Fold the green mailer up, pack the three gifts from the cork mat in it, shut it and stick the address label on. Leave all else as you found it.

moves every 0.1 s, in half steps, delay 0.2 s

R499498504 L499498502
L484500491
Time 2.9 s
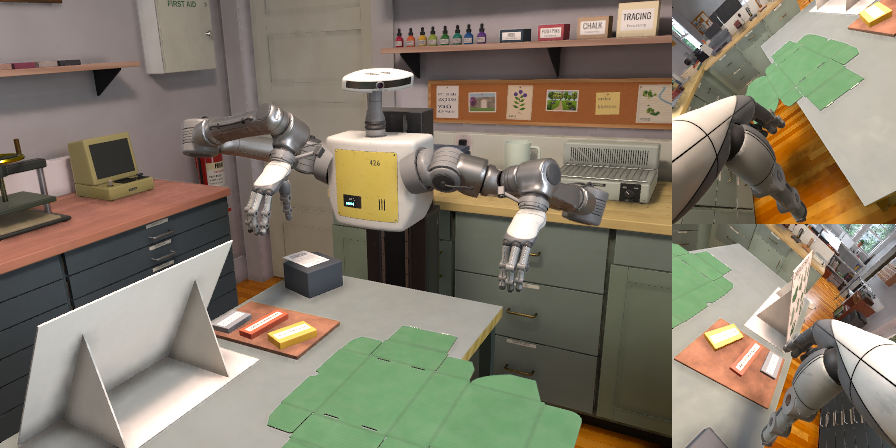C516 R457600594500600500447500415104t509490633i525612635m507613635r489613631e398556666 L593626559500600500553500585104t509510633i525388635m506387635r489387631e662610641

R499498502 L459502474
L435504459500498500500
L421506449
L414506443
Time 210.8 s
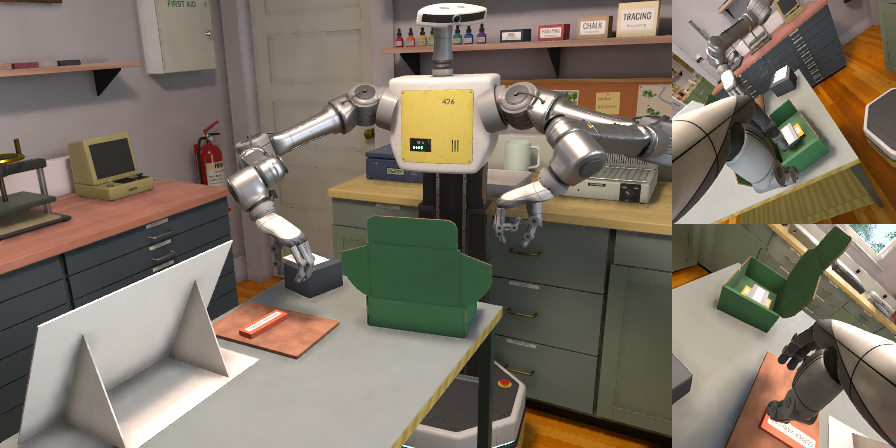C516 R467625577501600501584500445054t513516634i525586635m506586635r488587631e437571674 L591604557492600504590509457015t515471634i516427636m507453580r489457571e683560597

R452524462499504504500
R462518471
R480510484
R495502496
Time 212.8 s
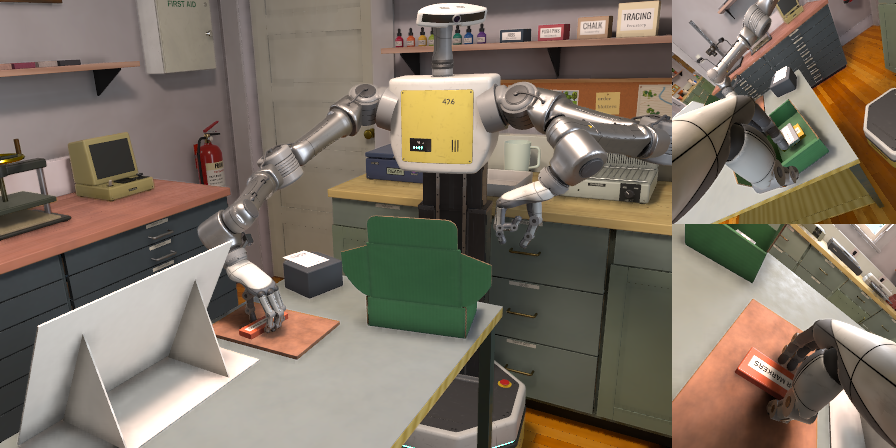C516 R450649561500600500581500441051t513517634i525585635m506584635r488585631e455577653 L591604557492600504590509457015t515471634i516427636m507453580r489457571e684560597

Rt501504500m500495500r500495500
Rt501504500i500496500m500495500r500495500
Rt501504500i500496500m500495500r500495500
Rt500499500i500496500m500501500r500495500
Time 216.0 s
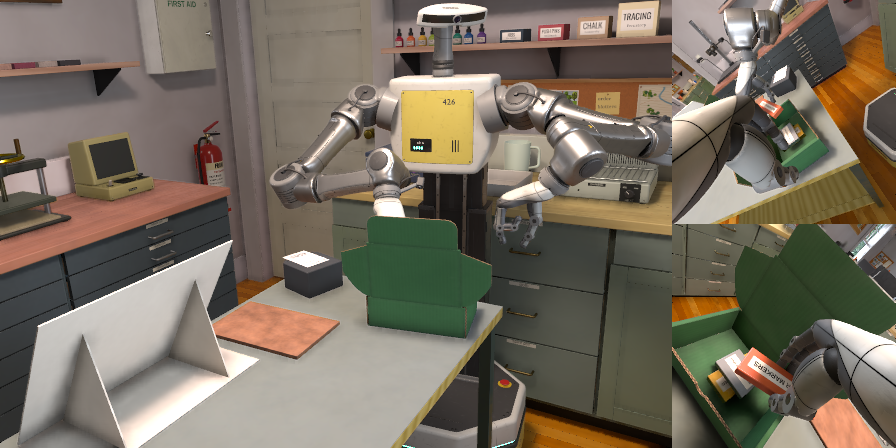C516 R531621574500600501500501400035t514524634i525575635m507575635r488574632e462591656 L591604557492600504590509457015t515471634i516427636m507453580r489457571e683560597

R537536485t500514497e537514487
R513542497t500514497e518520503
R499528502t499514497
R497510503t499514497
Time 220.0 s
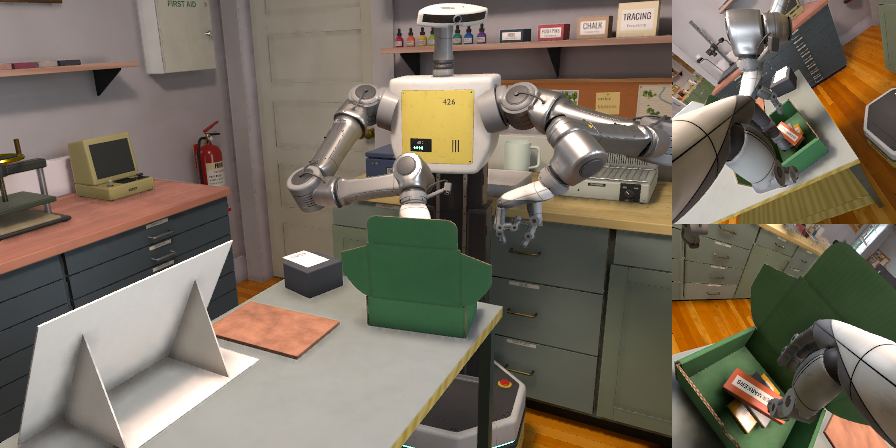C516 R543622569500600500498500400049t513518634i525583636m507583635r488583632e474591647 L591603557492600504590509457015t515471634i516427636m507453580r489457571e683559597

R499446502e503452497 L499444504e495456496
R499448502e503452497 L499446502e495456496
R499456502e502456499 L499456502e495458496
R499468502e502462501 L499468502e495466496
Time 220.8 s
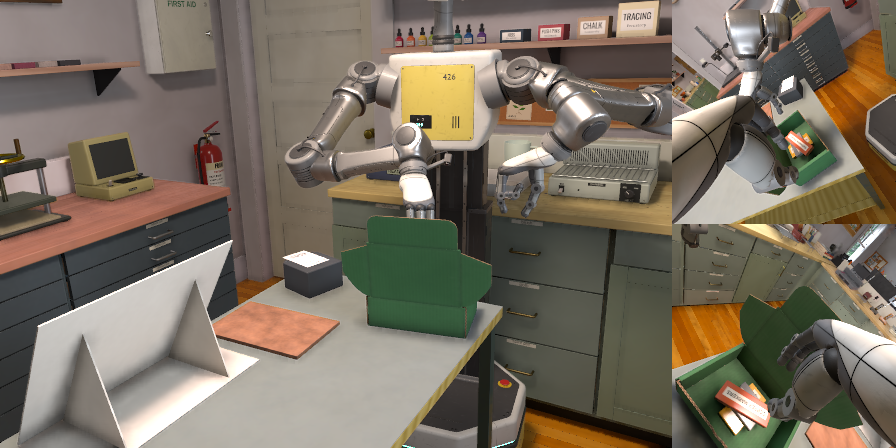C516 R543605569500600500498500400049t513518634i525583636m507583635r488583632e474574647 L591586557492600504590509457015t515471634i516427636m507453580r489457571e683542597

L499496504
R496496507500498500500t500502500i500498500m500498500r500497500 L495498503500504500500
R485490517499492502500t501506500i500495500m500494500r500494500 L484506498496512501500
R474484526498482501500t501509500i500495500m500491500 L473512492491522502500
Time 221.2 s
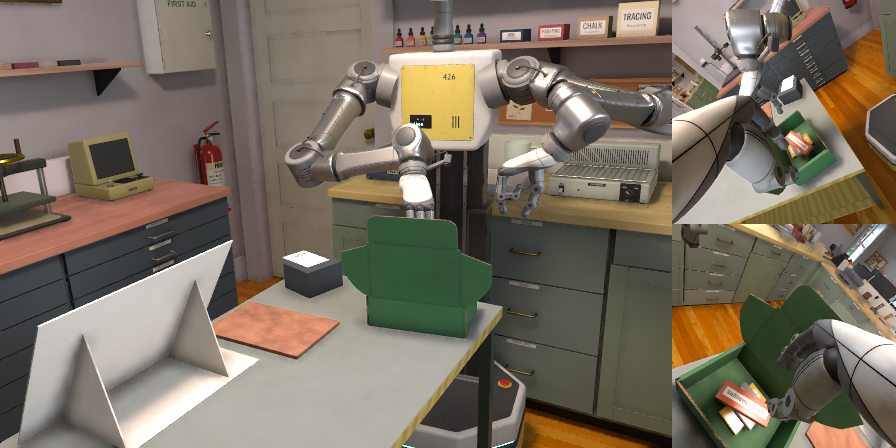C516 R543606569500600500498500400049t513518634i525583636m507583635r488583632e474574648 L591587557492600504590509457015t515471634i516427636m507453580r489457571e683543597

R471484529498472501500t501505500i500495500m500495500r500494500 L469514491489532503500
R474486526497466503500t501504500i500495500m500495500r500495500 L472512490489536503500
R477486523496464505500t500501500i500498500m500499500 L477512487487536503500
R478486521497464503500t500504499i500498499m500498499 L480510484486536504500
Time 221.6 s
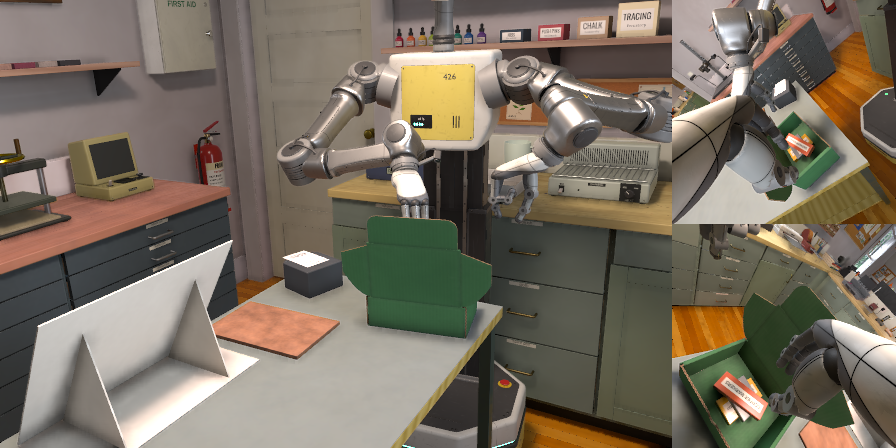C516 R539604573499600499511499401035t514525634i525578636m507576635r488577632e467573651 L587589555490600500582508444015t515471634i516427636m507453580r489457571e677546593

R476486520495464503500t500501500i500498500m500499500 L482510483486536504500
R474488520495462503500i500499500 L480508482487536503500
R472488517497462503500t500504499i500497500m500499500 L480508482487534503500
R470488517497464503500t500501500i500499500 L481508480487534503500
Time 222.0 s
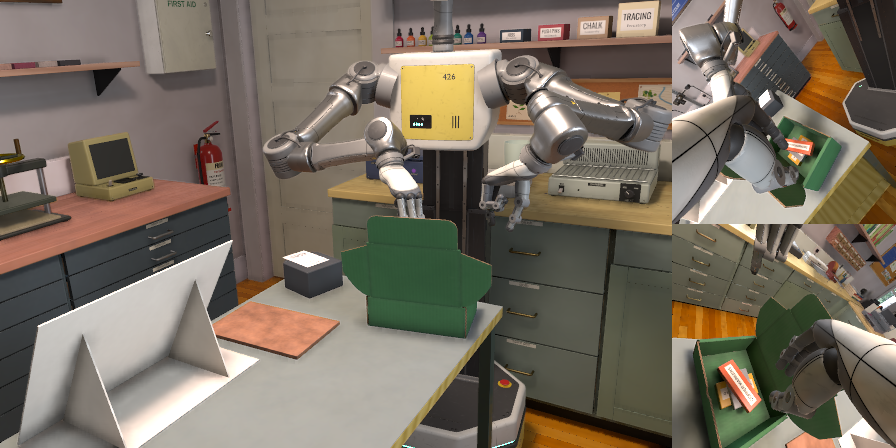C516 R534601577496600495537497407030t515528634i525574635m507574635r488574632e458569656 L582592551486599494564504423015t515471634i516427636m507453580r489457571e668549588

R469488514497464503500t500503500i500498500 L483508479487536503500
R470488512497464503500t500506499i500496499m500498500e462454516 L483508479487536503500
R470488510497464503500t499500500i500499500m500500501 L484508477487536503500
R470490510496462505500i500502500 L486506477487534503500
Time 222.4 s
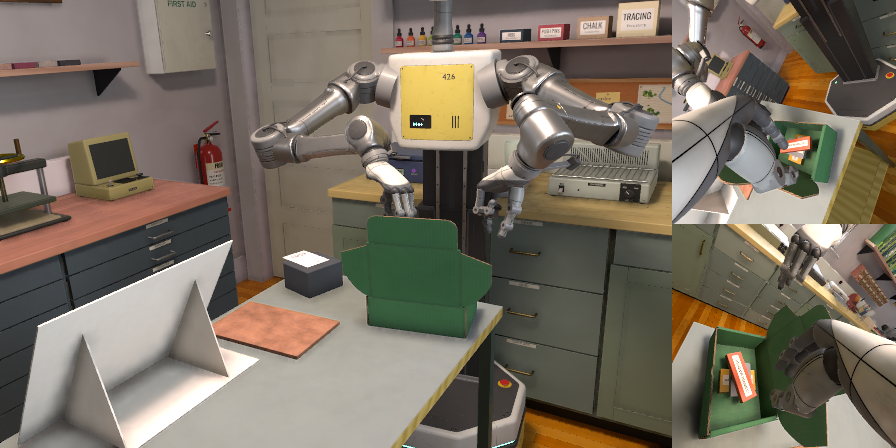C516 R528599580495599491561496421027t515529634i525572635m507573635r488574632e449562661 L578594546481598490541498409015t515471634i516427636m507453580r489457571e658551584

R468490510496462505500t499496501i500503501m500501500 L485506479489528503500
R468490510497464503500 L484506481491520502500
R469488508497464503500 L491502489496510501500
R469488508497464503500
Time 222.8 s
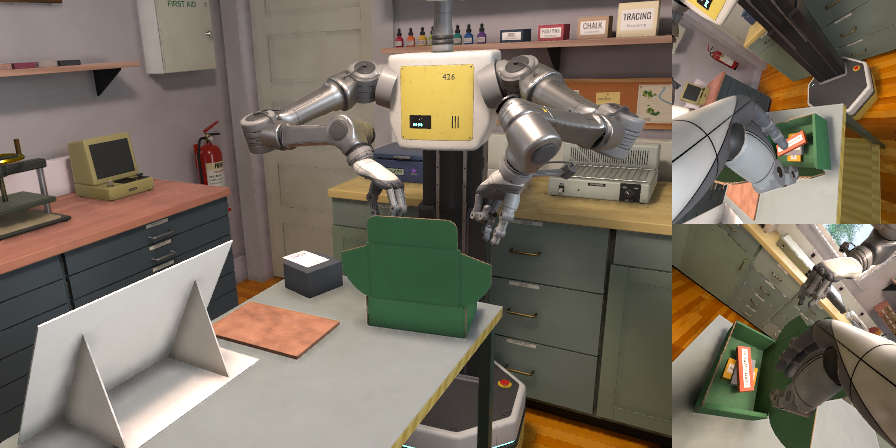C516 R522597581494599486581496441026t515530634i525572635m507573636r488574632e442552664 L574596540476596487518491402015t515471634i516427636m507453580r489457571e649551581

R469488508497464503500
R471490508496462505500
R469490508496462505500
R469492506496464505500
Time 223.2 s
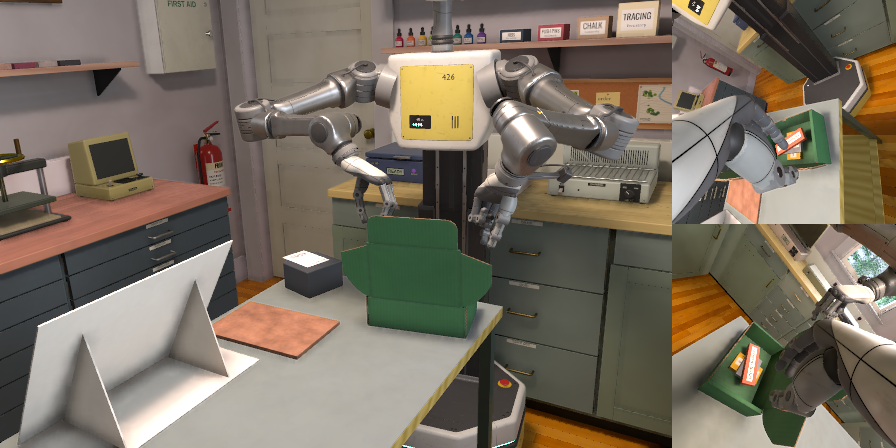C516 R515595582496598482593497464028t515529634i525573636m507573635r488574632e438544667 L573597539475596486513489401015t515471634i516427636m507453580r489457571e647551581

R467492505496464505500
R468492502496462505500
R469494498496462505500
R471494492496462505500
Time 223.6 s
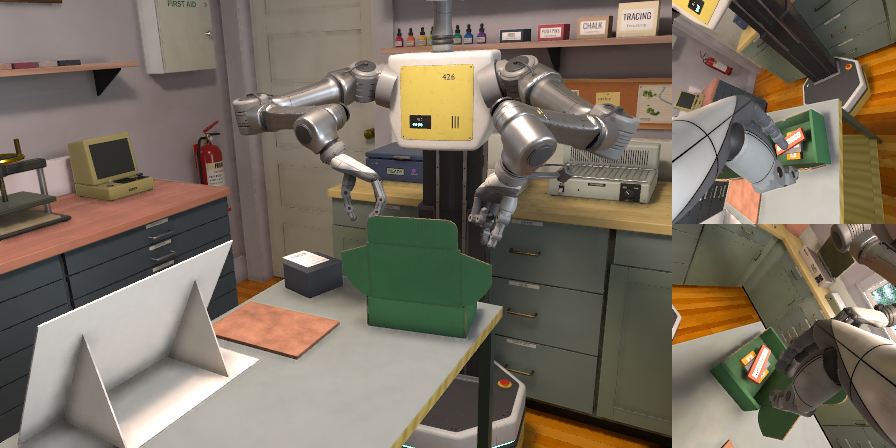C516 R509594583498598478600500491028t515529634i525573636m507573635r488574632e438541667 L573597539475596486514489402015t515471634i516427636m507453580r489457571e647551581

R473498486497464503500e518492474
R476500481496464505500
R483504479496464505500
R488506476496462505500
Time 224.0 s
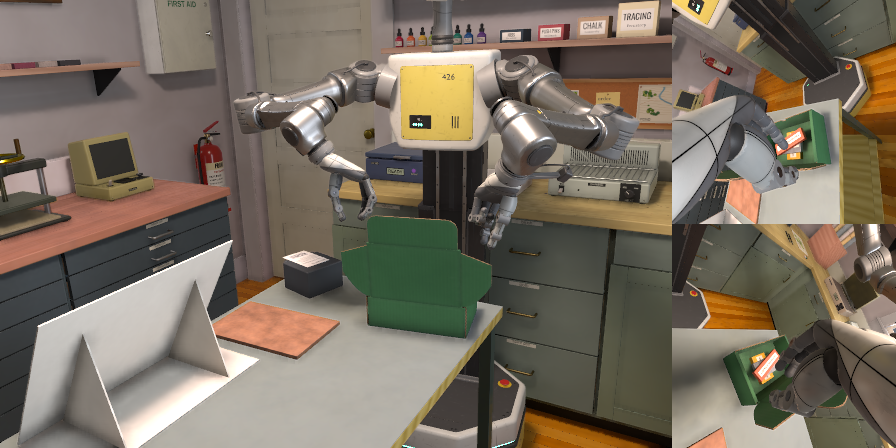C516 R502593581502597475598503519028t515529634i525573636m507573635r488574632e440540663 L573597539475596486514489402015t515471634i516427636m507453580r489457571e647551581

R490506475495462505500
R495506474495464505500
R495508472496464507500
R495508472496466507500
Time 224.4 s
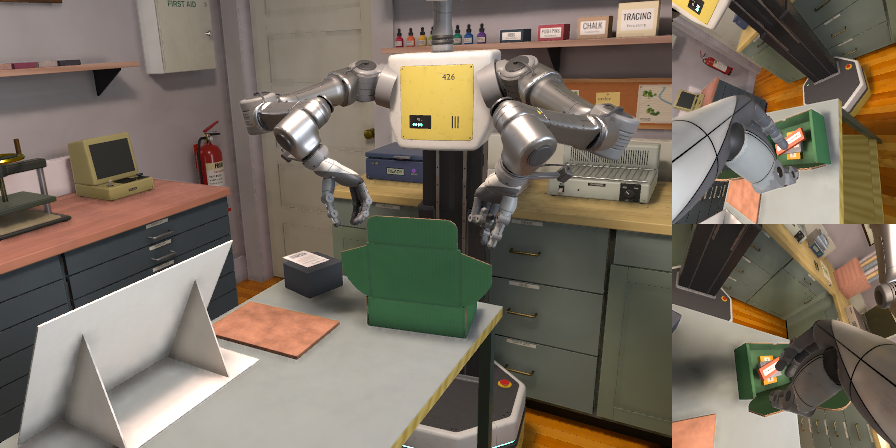C516 R499594575506596474589507545028t515529634i525573636m507573635r488574632e446540656 L573597539475596486514489402015t515471634i516427636m507453580r489457571e647551581

R497508472497478503500
R497506474498490501500
R497504487499496502500 L499498504
hold
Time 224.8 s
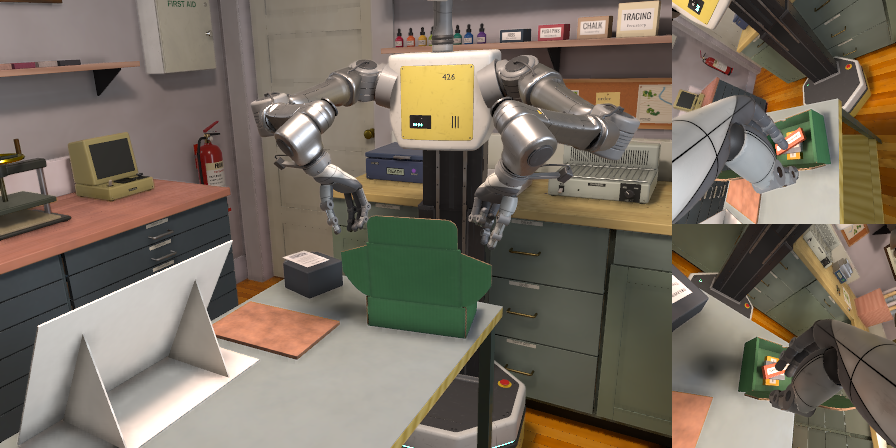C516 R499596568510596473576510564028t515529634i525573636m507573635r488574632e455540647 L573597539475596486514489402015t515471634i516427636m507453580r489457571e647551581

hold
hold
hold
R501520498498502499500 L494520498498502499500
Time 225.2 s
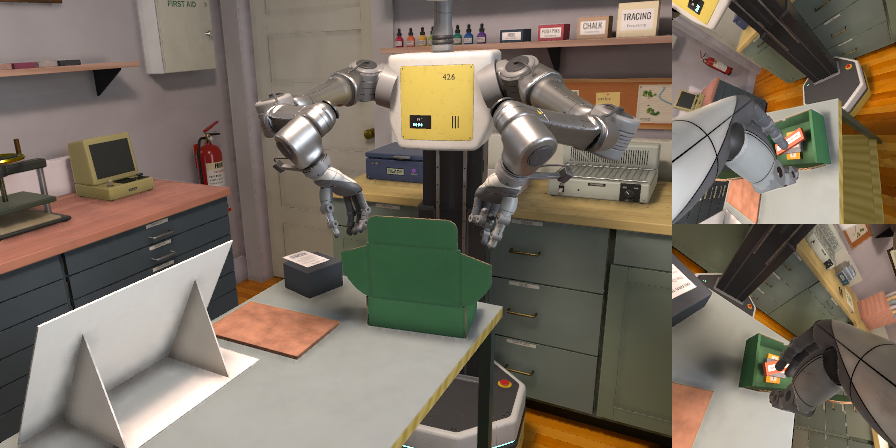C516 R499597566510596473575511566028t515529634i525573636m507573635r488574632e457540645 L573597539475596486514489402015t515471634i516427636m507453580r489457571e647551581

R504540493498502501500 L488540497e479512500
R505548489 L487548496498500501500
R505544489e530518483 L489542495
R504536493e524510488 L490534497
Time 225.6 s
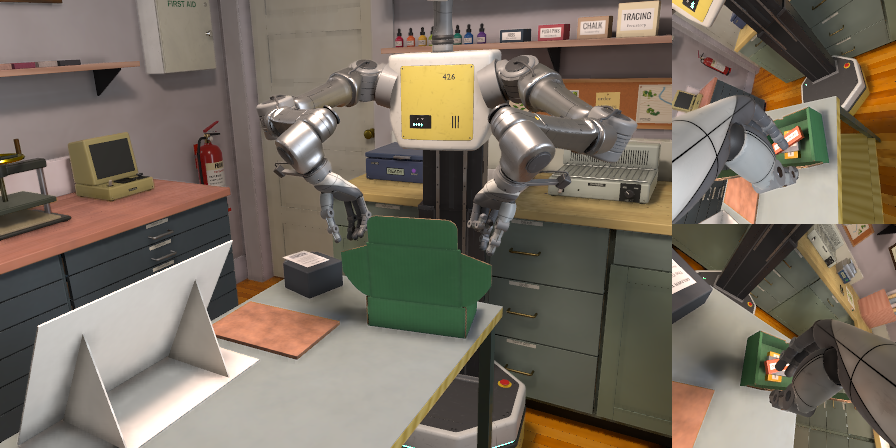C516 R499601565509596472575512565028t515529634i525573636m507573635r488574632e458542644 L572601538475596486513489401015t515471634i516427636m507453580r489457571e645552581

R503526497e522512487 L492524500
R500512500498500499500 L495512503
hold
L499498504
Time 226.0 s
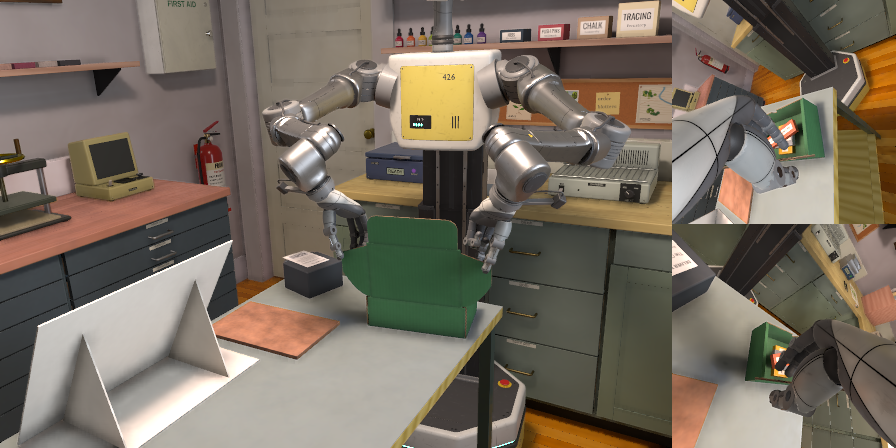C516 R500610563509596472575512565028t515529634i525573636m507573635r488574632e462545642 L570610537474595485513488402015t515471634i516427636m507453580r489457571e642555581

Rt500502500i500497500m500499500r500497500 Lt500499500i500502500
Rt501505500i500494500m500495500r500494500 Lt501496500i500506500
Rt501505500i500494500
Rt501504500i500494500m500495500r500500499 Lt501496500i500506500
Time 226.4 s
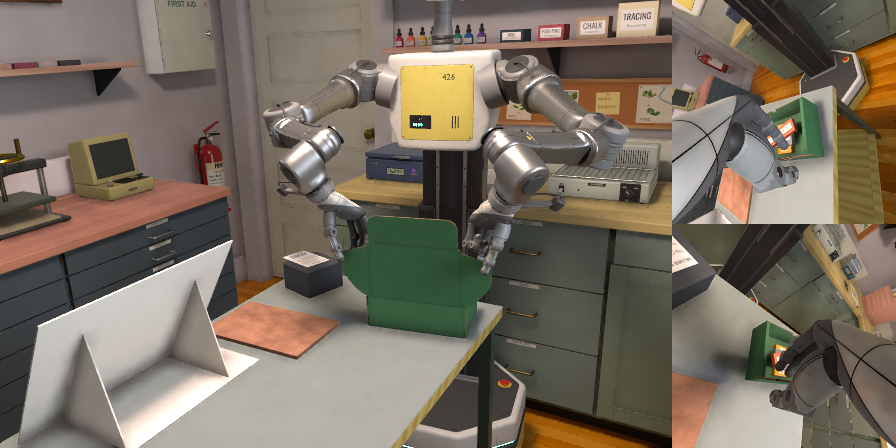C516 R500610563509595472575512565026t515530634i525571636m507572635r488573632e462546642 L570610537474595485513488402014t515471634i517428636m507453580r489457571e642556581

Rt501504500i500494500m500495500 Lt501496500i501506500
Rt501504500i500494500m500495500 Li501506500
Rt501504500i500494499m500495500 Lt501497500i501506500
Rt501504500i500493499m500495500 Lt500497500i500506500
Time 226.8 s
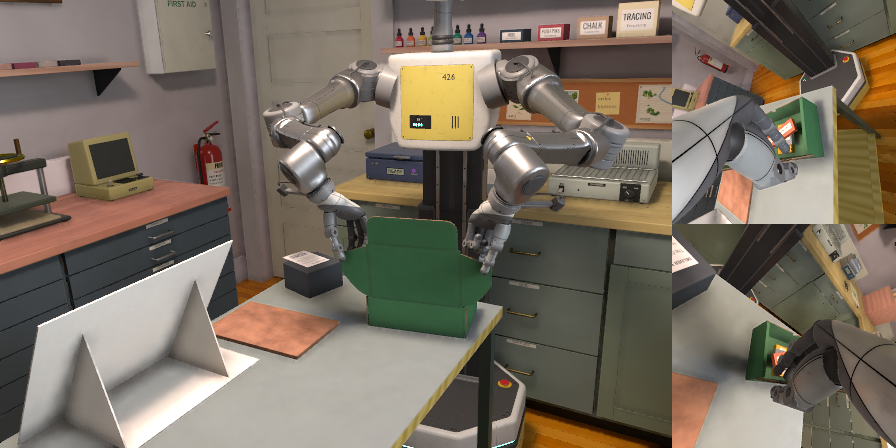C516 R500610563509595472575512565013t516535634i525564636m507565635r488571631e462546642 L570610537474595485513488402005t516466634i517436636m507453580r489457571e642556581

Rt501504500i500494500m500500499 Lt500496501i500506500
Rt500501500i500498500m500499499 Lt501496500i501505499
Rt501516494i498494496m499494497r500499500 Lt500496499i501506498m500500499
Rt503530486i497486492m499488495r500496499 Lt502480492i504521490m500500497r500500498
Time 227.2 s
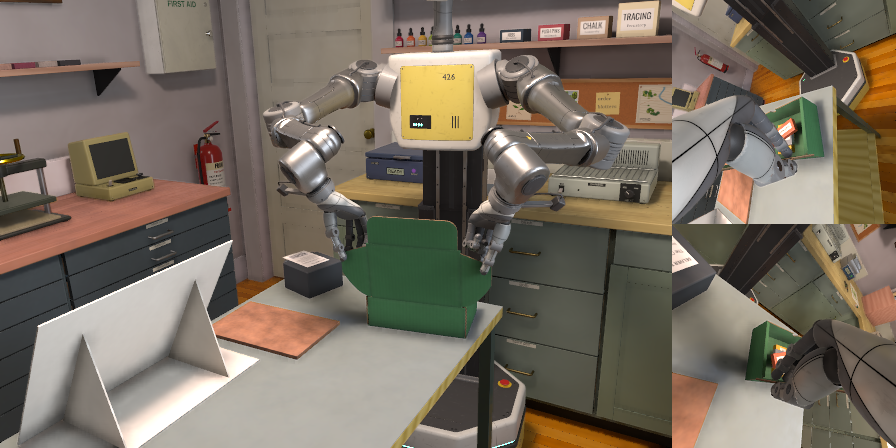C516 R500610563509595472575512565006t516538635i525556636m507564636r488572631e462546642 L570610537474595485513488402000t516463635i518442636m507453580r489457571e642556581

Rt505540478i496480489m499484493r500495499 Lt504466483i507534480m500500496r500500497
Rt504537480r500495499 Lt505460477i508538474
R501498504500502500500t504536480m499484493r500496499 L501496504500498500500t505461478m500500497r500500497
R505498512502512499500t504536480i496479489 L503496513502490499500t505461478i508538475m500500497r500500497
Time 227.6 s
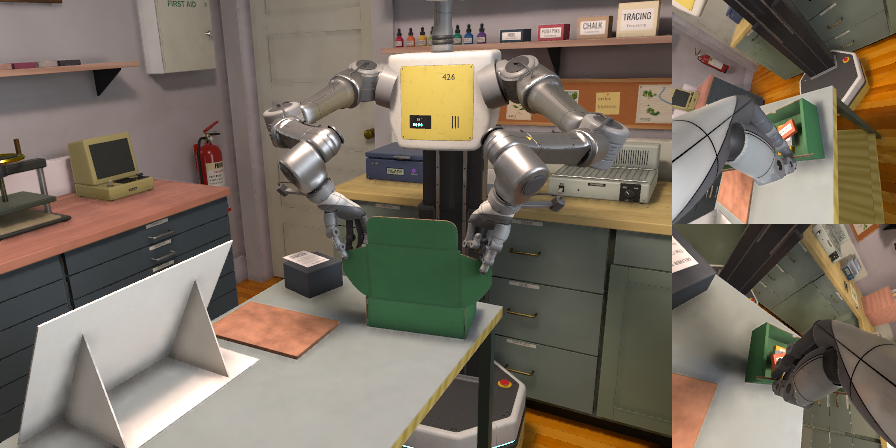C516 R500610563509595472575512565000t517543633i525555634m506563635r488568630e463546642 L570610537474595485513488402000t517460634i518446635m507453577r489456569e642556581

R511498522505522497500t504536480r500497499 L504494524504480499500t505461478m500500497r500500497
R515496527505530495500t504536480m500485492 L502494532506470500500t505461478m500500497r500499497
R518496524505534495500t503535480i496480489 L497494532508466500500t505462479m500500497r500499497
R521494520506536493500t503535480m500486493 L493494531510466501500t505462479m500500497r500499497
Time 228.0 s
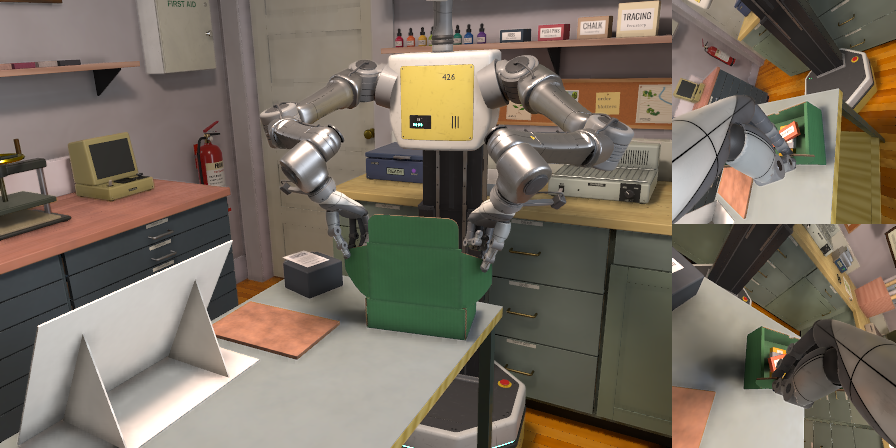C516 R501610565508596474581509558000t517543633i524555634m505562635r488566630e460547644 L570610539476596485523491403000t517459633i519446635m507453574r489456565e645556582

R524496517505536491500t503535480e480510519 L489494530510466503500t505462479m500500497r500499497
R525496513505534491500t503534481m500488494r500498500e482506520 L486496529508466502500t505462479m500499497
R526496511504534493500t503534481m500489494 L482496526508466502500t505462479r500499498
R525496509502534492500t503534481 L481496522507466504500t505463479m500499498r500499499
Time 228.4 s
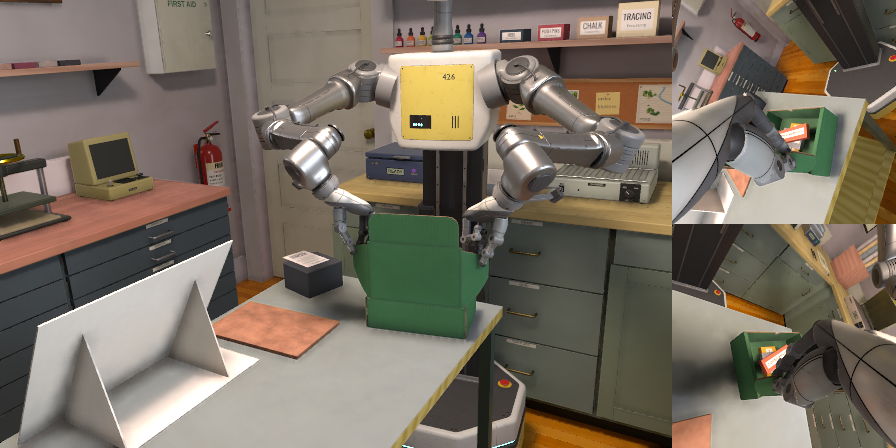C516 R506610569505597476594503535000t518544632i525556634m506559634r488564629e454548650 L570609545480597486547497412000t517458633i518446635m507453570r489455561e653559585

R525496507502534492500t502534481i495478488m499491495r500498500 L484496520507464504500t505463479i509539474
R524498505502536494500t502534481 L483496518503464503500t505463480r500499500
R522498502501536498500t502534481m499492496 L481496516502464501500t504464480
R521498500500536500500t502534481r500498500 L479496515500464500500t504464480
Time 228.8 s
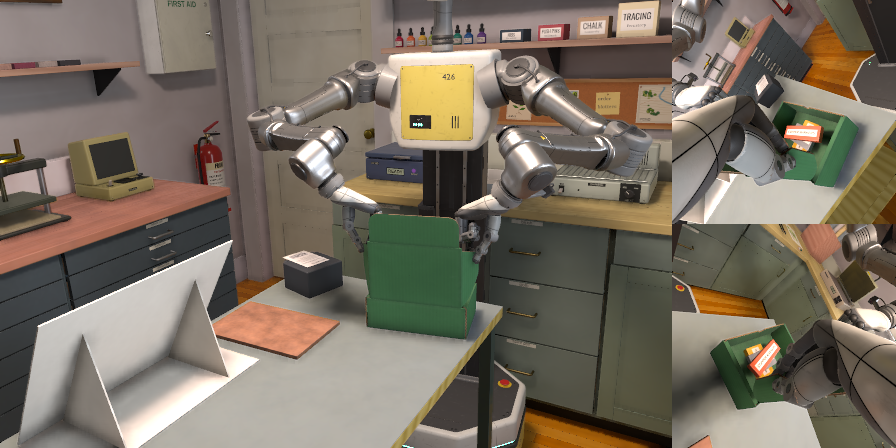C516 R510609570504597478600498510000t518544632i525556635m507558634r488562629e449550655 L567609549482597486568502427000t517457632i518445635m507452568r489454560e659562588

R521498500499536502500t502534481e495494503 L480496513498464499500t504464480
R519498499499536504500t502534481e498494499 L482498512497464497500t504464480
R517498499499536504500t502534481r500498500e500498500 L483498510497462497500t504464480i509540473
R513498497499538502500t502534481 L483496508497462497500t504464480
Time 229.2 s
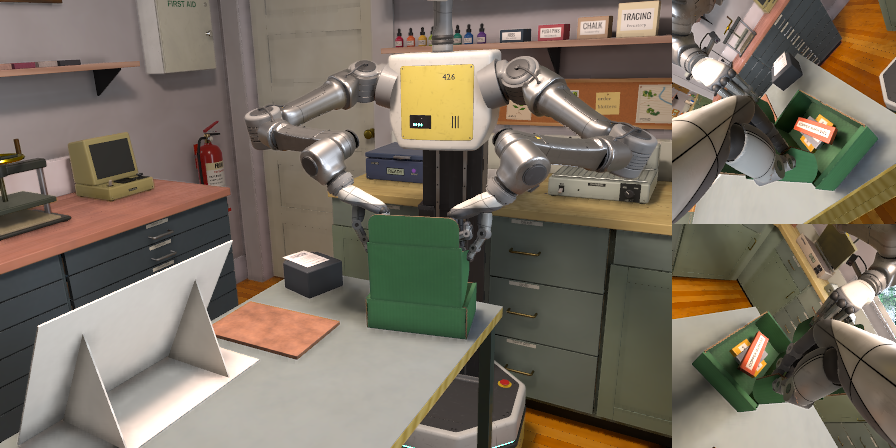C516 R514609569497598479598499482000t518544632i524557635m506557634r488560629e447549657 L564609551487598482585502448000t517457632i518445635m507452567r489453560e663564591

R510500501497536503500t502534481 L487498509496466499500t504464480
R509504511488522505500t501534481r501497499 L495504517489478503500t504464480
R511510522479508509500t501534481 L503508526479490507500t504464480
R511512528476504510500t501534481 L507510529475496510500t504464480
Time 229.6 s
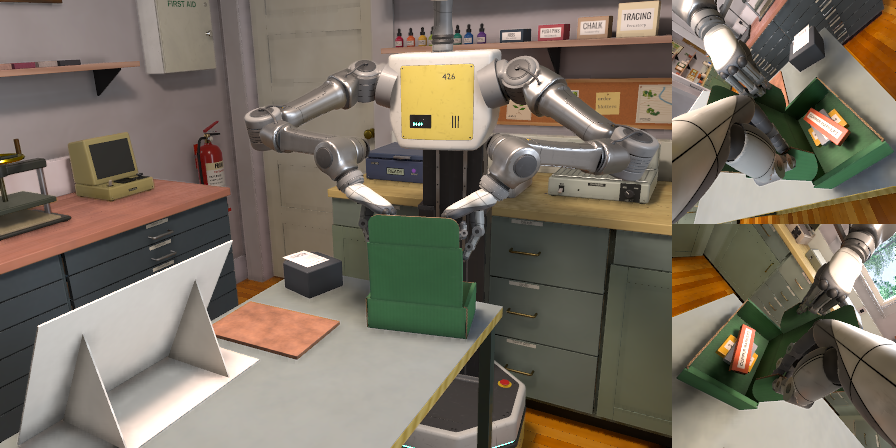C516 R516609569489597479590501457000t518544632i524556634m506558634r488559630e446550658 L561609552494597478596499472000t517457632i518445635m507452567r489453560e665566593

R510514530475502510500t501534481r500497499 L507512529475498510500t504464480
R510518532470500510500t501534481 L508516531470500510500t504464480
R511524534465500513500t501534481r500497499 L509522534466500511500t504464480
R513528535463500515500t501534481r500496499 L511526536463502513500t504464481
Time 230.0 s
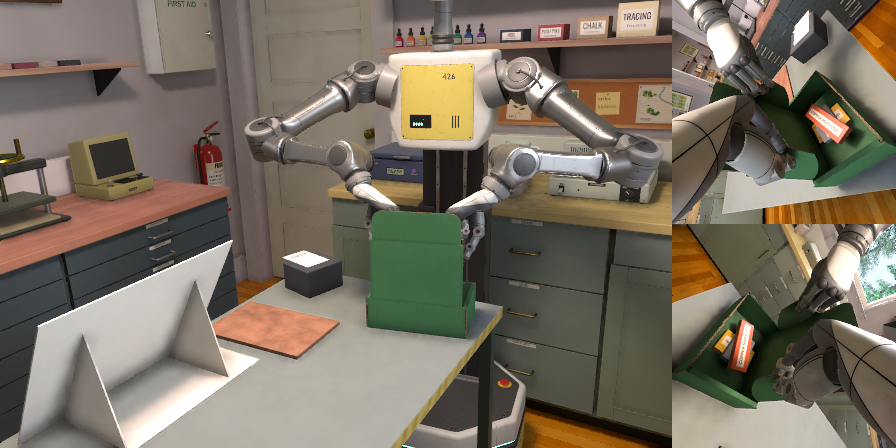C516 R518611573483591463589499455000t518544632i525556634m506558634r489559630e445559665 L563611557488591461597502475000t517457632i518445635m507452567r489453560e672572600

R512528532463500515500t501534481 L509528534463502513500t504464481
R510530530465500513500t500534481 L508530531463500513500t504464481
R509530527468500512500t500534481r500495498 L507530527466500511500t504465481
R508526523472500513500t500534481 L506528522471500508500t504465481
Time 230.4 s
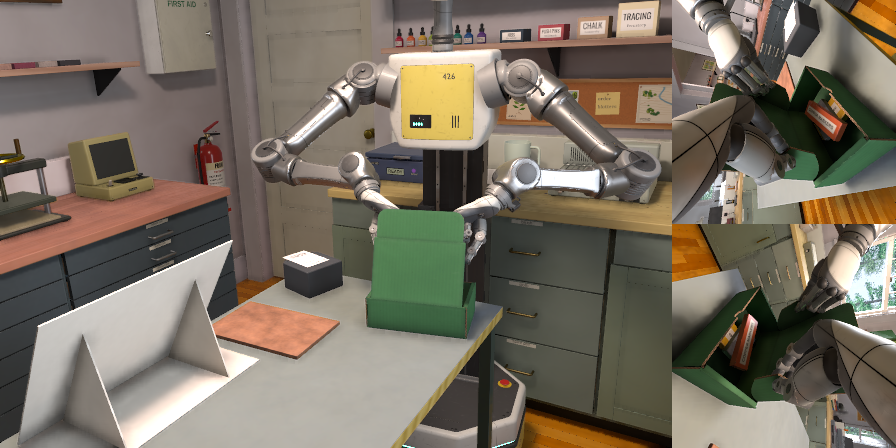C516 R521616579475577442589496455000t518544632i524556634m506558634r489558630e447576677 L565616563480577439596504474000t517457633i518445635m507452567r489453560e679583614

R505522518476500512500t500534481 L505524518475500508500t504465481
R503514511486500506500t500534481 L503516511t504465481
Rt500534481 Lt504465481
Rt500533481m499493496 L499502502498500499500t504465481
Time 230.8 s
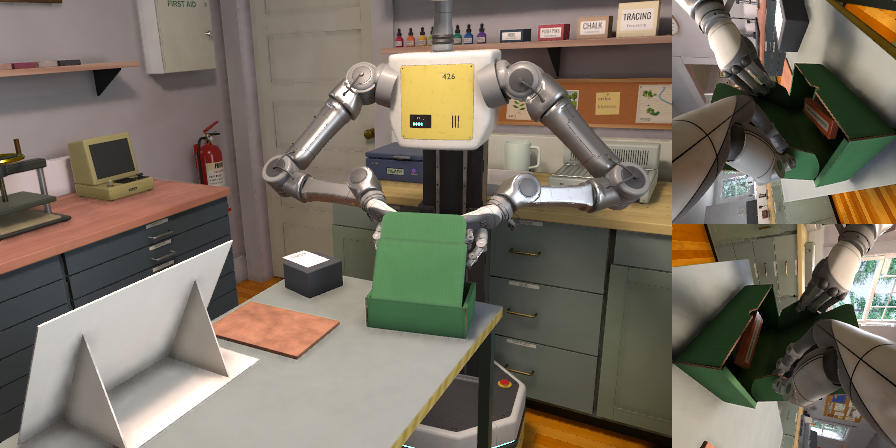C516 R522621583470563429590494456000t518544632i525556635m506558634r489558630e452591688 L566620566475563426596506473000t517457633i518445635m507452567r489453560e681595630

Rt498527487i496482491m500495498r500496498 L499502502t503465481
Rt498526487 Lt503465481
Rt498522490i496486493m500496498r500497499 Lt503465481
Rt499508497i496495498m499499499r500499500 Lt503465481
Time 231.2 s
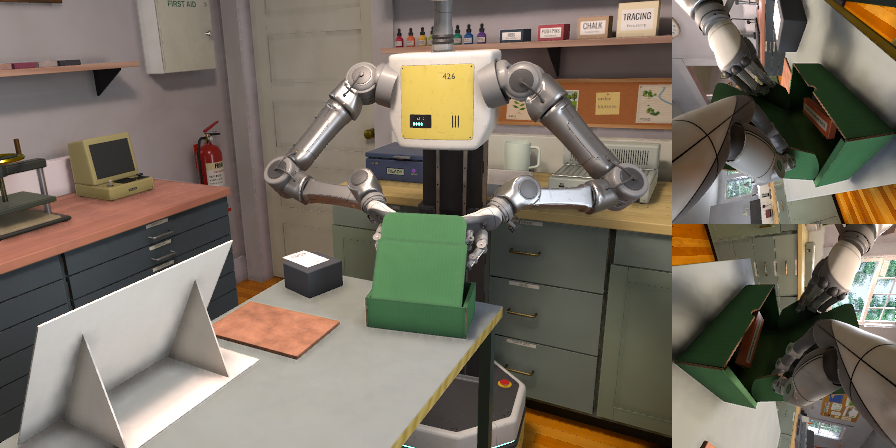C516 R522621583469562428590494456000t517543633i527556634m506558634r489558630e453593690 L566621566475562425596506473000t517457633i518445635m507452567r489453560e681597632

Rt500501500i499501500m499501500r500501500 Lt503465481
Rt500500499i501501500 Lt503465481
Rt500500499i500501500m500501500r500501500 Lt503465481
Ri499501500m500502500r500502500 Lt503465481i509541472
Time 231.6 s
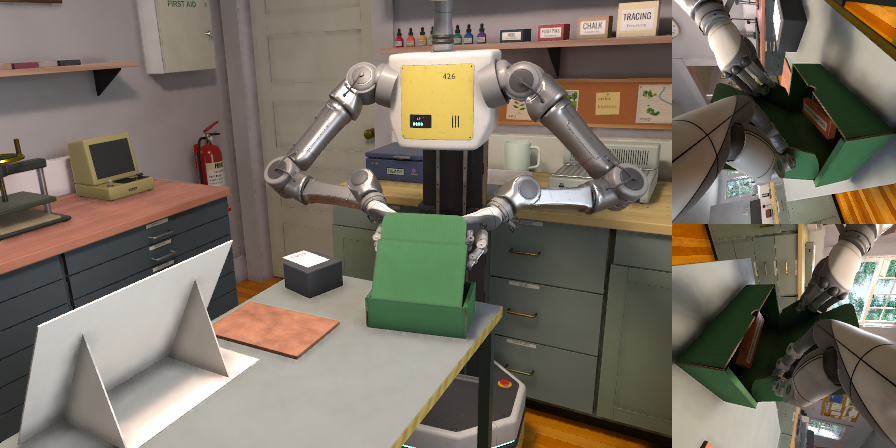C516 R522621583469562428590494456000t517541633i525557635m506558634r489558630e453593690 L566621566475562425596506473000t517457633i518445635m507452567r489453560e681597632

Rt500499500i500503500m500504500r500504500 Lt503465481
Rt499494500i500509500m500507500r500508500 Lt503465481
Rt498490501i500511501m500509501r500510501 Lt503465481
Rt498489501i500509501m501508501 Lt503465481
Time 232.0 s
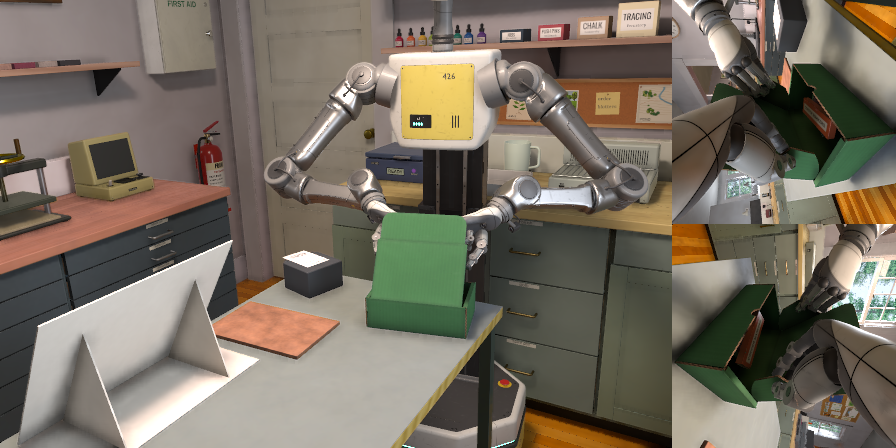C516 R522621583469562428590494456005t517539633i525559635m506561634r489561630e453593690 L566621566475562425596506473000t517457633i518445635m507452567r489453560e681597632

Rt499492501r500505501 Lt503465481
Rt500498501i500502500 Lt503465481
R501496504i500502500m500502500r500502500 Lt503465481
R508480525t500499500i500505500m500504500r500504500 Lt503465481
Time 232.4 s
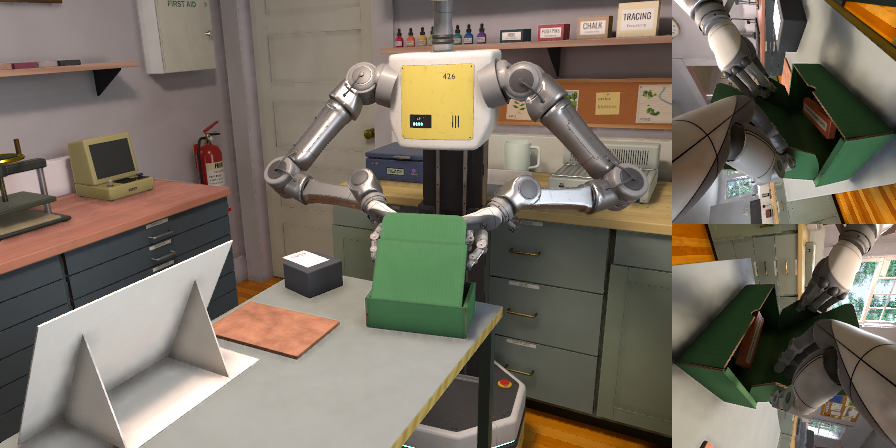C516 R522621583469562428590494456027t515527634i525570635m507570635r489571631e453593690 L566621566475562425596506473000t517457633i518445635m507452567r489453560e681597632

R510464546t500499500m500504500 Lt503465481
R484462556499502498500 Lt503465481
R454468552498506493500r500501500e462482554 Lt503465481
R444472536496516484500e473494559 Lt503465481
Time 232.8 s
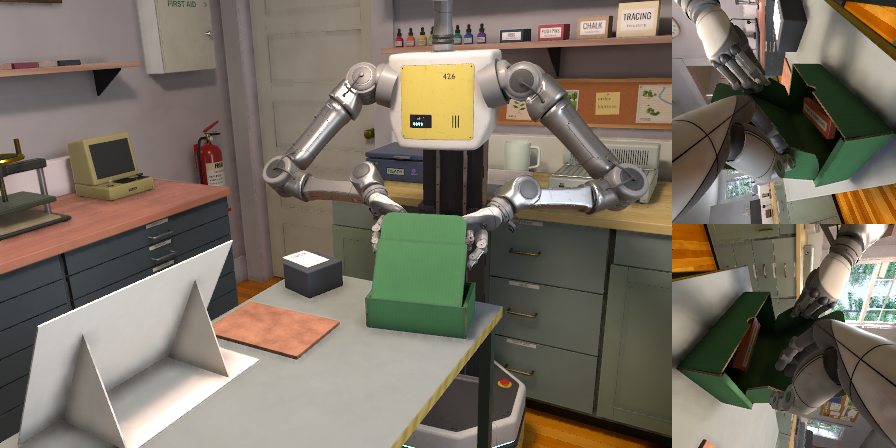C516 R523616589469562428590494456031t515527634i525574635m507574635r489574631e452592692 L566621566475562425596506473000t517457633i518445635m507452567r489453560e681597632

R453468520496522476500e496512553 Lt503465481
R469458508495526474500e513524537 L499502502493500502500t503465481
R481448503495528474500 L499504502486500504500t503465481
R489444501495528474500 L499504502484500504500t503465481
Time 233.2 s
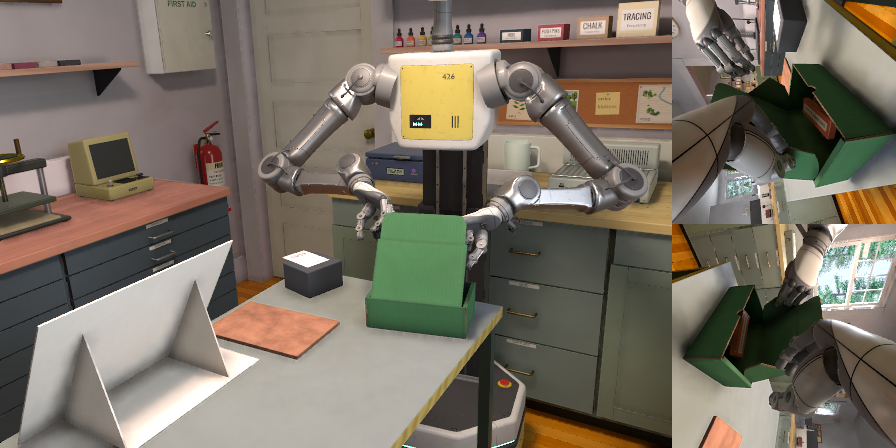C516 R513610596469565430582481446032t515526634i525575635m507574635r489575631e447591703 L566621566475561425596506473000t517457633i518445635m507452567r489453560e681597632

R492444500493526473500 L499504502484498504500t503465481
R494444498493526473500 L499504502482498505500t503465481
R501444498495528474500 L499504502482500505500t503465481
R516448496495528474500 L499502502482500505500t503465481
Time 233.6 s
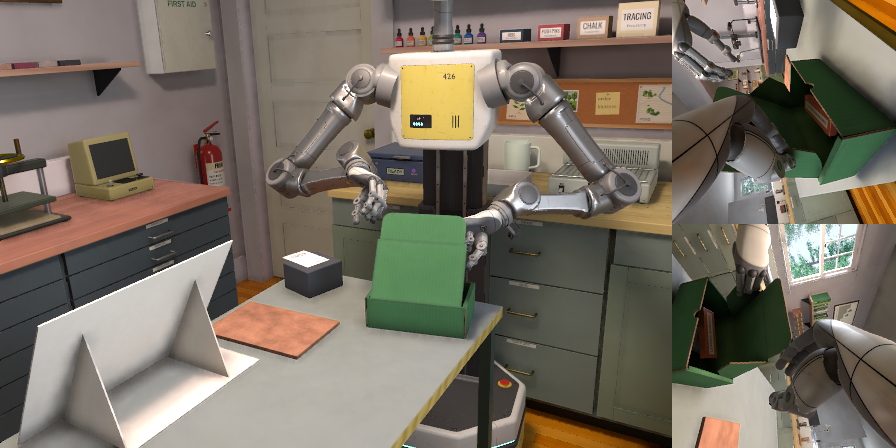C516 R510598595469568434565464433032t515526634i525575635m507575635r489575631e452597706 L566621566473552419596507472000t517457633i518445635m507452567r489453560e680601638

R531456494495526474500 L502502501482500505500t503465481
R544468491493526473500 L502502501482500505500t503465481
R552478492493526473500e598548461 L499502502482500505500t503465481
R555486490495528474500e603542464 L499502502t503465481
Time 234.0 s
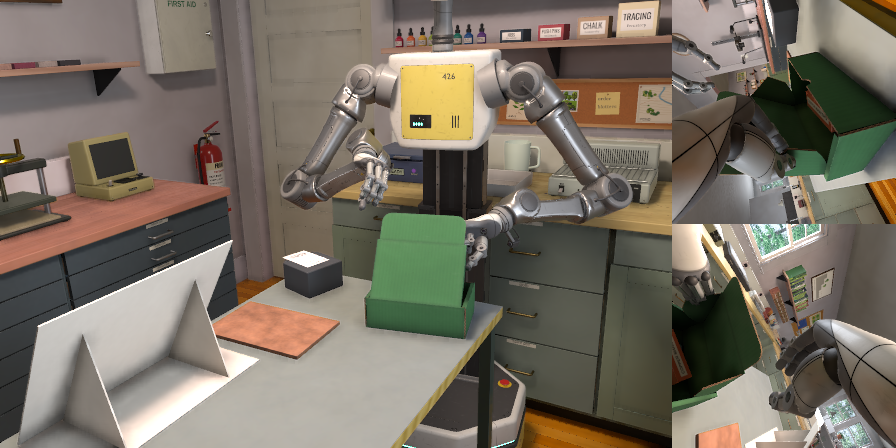C516 R514588594471572437542450424032t515526634i525575635m507575635r489575631e464606701 L566621566471541413596507471000t517457633i518445635m507452567r489453560e678606646

R555490490495526474500e606536469 Lt503465481
R555494488495526474500e595526472 Lt503465481
R553498488495526474500e568510463 Lt503465481
R551500487495526474500e544496454 Lt503465481
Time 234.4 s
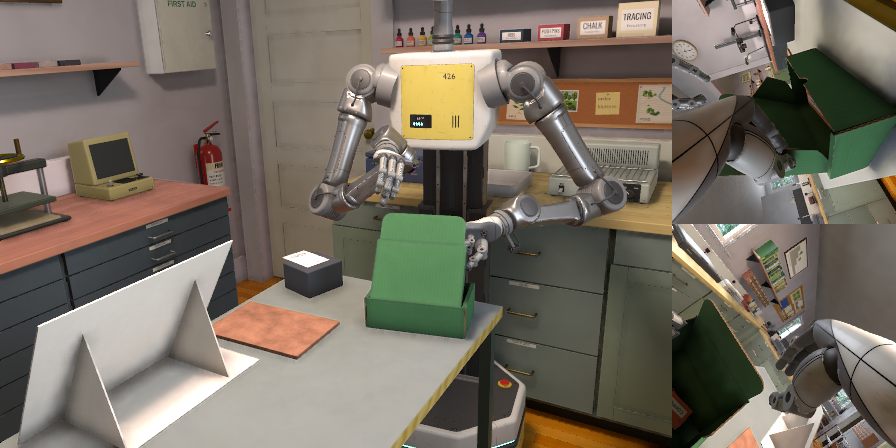C516 R526586592474575440515441420032t515526634i525575635m507575635r489575631e486615693 L566621566470535411595507471000t517457633i518445635m507452567r489453560e676608651

R549502487495526474500e533488449 Lt503465481i509541471
R550502485495526474500e542488454 Lt503465481
R552504485495524474500e561496467 Lt503465481
R546502490497514482500 Lt503465481
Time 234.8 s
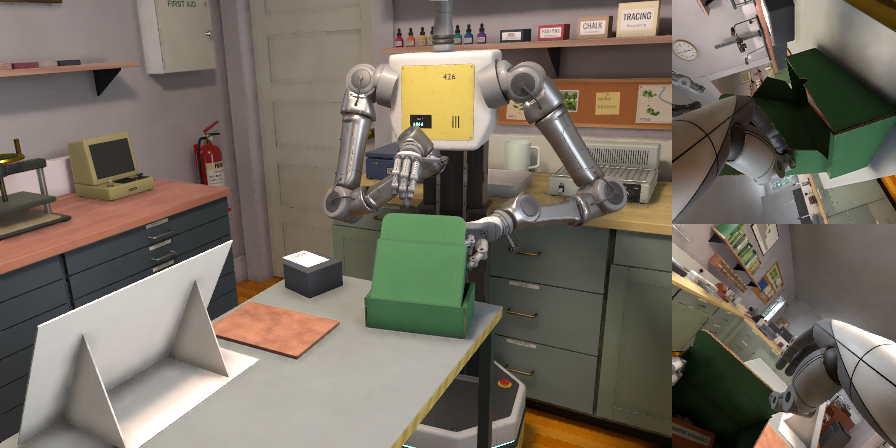C516 R537586588478578441487438422032t515526634i525575635m507575635r489575631e497615684 L567621566470535411595507471000t517457633i518445635m507452567r489453560e676608651

R537502494 Lt503465481
R519500497500500500500 Lt503465481
Lt503465481
Lt503465481
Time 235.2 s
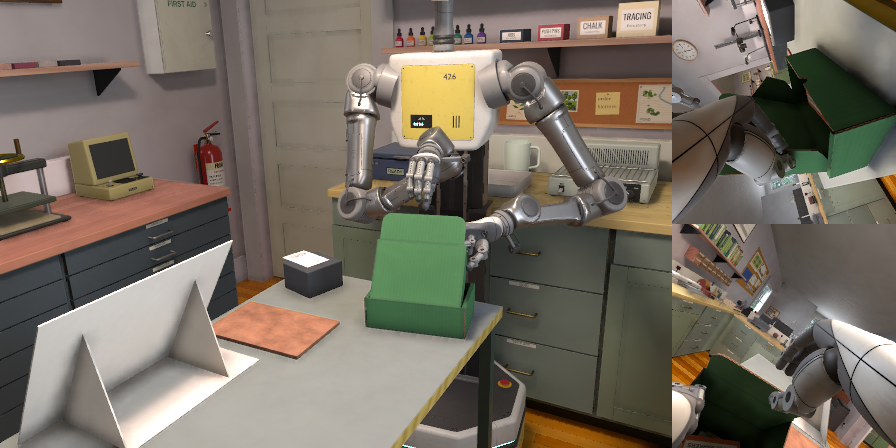C516 R547587586480579442474439425032t515526634i525575635m507575635r489575631e508615679 L567622566470535411595507471000t517458633i518446635m507452567r489453560e676608651

Lt503465481
Lt503465481
Lt503465481
Lt502465481
R498500501 Lt502465481
Lt502465481
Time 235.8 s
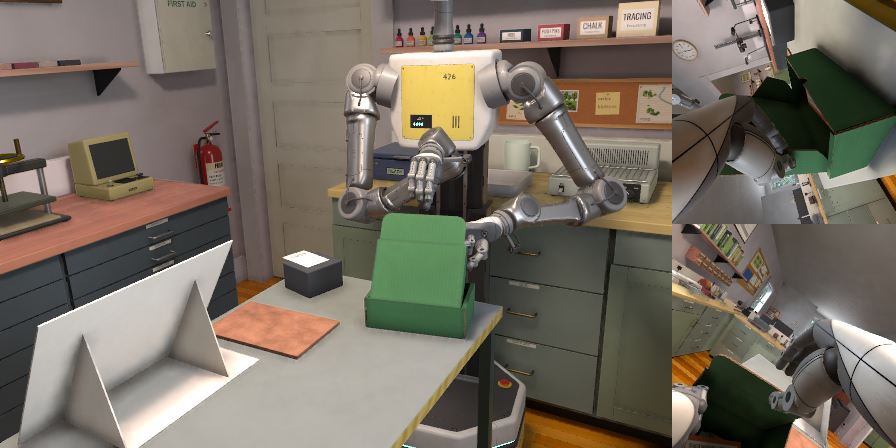C516 R547587586480579442474439425032t515526634i525575635m507575635r489575631e509615679 L567621566470535411595507471000t517458633i518446635m507452567r489453560e676608651

R497498503 Lt502465481
Lt502465481
Lt502465481
R496508493 Lt501471486i507535478
R488526476 Lt500477490i506531483
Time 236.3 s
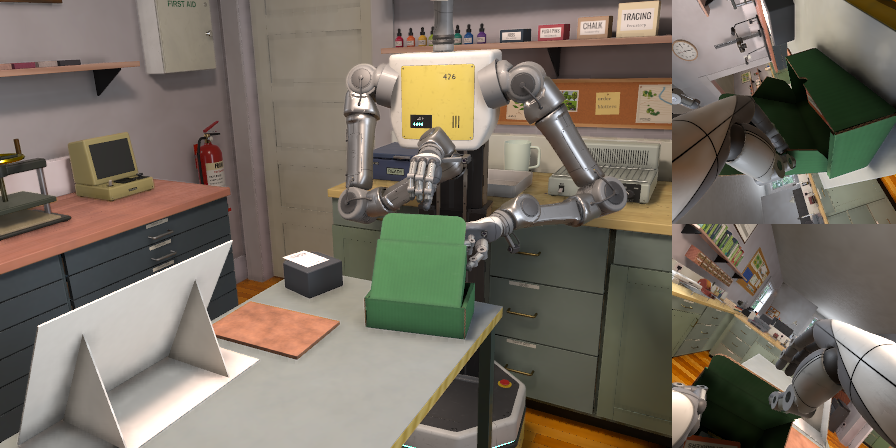C516 R547587586480579442474439425032t515526634i525575635m507575635r489575631e509615679 L567621566470535411595507471000t517458633i518446635m507452567r489453560e676608651

R482536468 Lt499480492i505527485
R483534470 Lt499482493i504524487
R488522482e486496498 Lt499483494i504522489
R493508494 Lt499484494i503520490
